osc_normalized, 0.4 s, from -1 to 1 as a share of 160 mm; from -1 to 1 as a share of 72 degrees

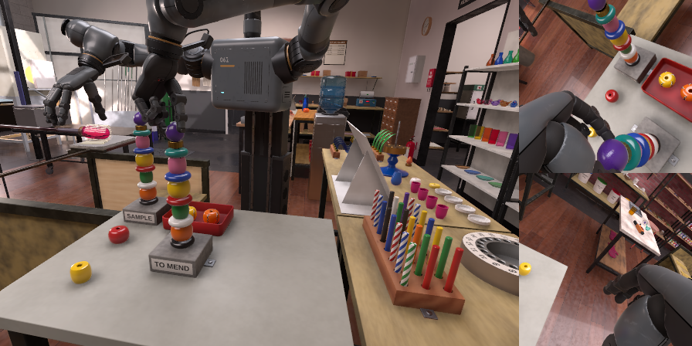R 552 -250 308, 0 0 -100, 100 0 0, 96, tips 17 -13 122, 29 106 123, 6 107 125, -18 107 121. L 588 97 313, 7 40 -91, -2 92 40, 17, tips 15 -23 123, 26 -69 124, 6 -44 69, -13 -40 61. Camera 1005 491 401, -86 -40 -31, -43 90 3

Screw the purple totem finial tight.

[0.000, 0.000, 0.000, 0.000, 0.000, 0.000, -1.00, 0.000, 0.000, 0.000, 0.000, 0.000, 0.000, 0.000, 0.000, 0.000, 0.000, 0.000, 0.000, -0.023, -0.004, 0.001, 0.003, 0.004, -0.677, 0.96, 0.000, 0.000, 0.000, 0.000, 0.000, 0.000, 0.000, 0.000, -0.018, 0.000, -0.006, -0.012]
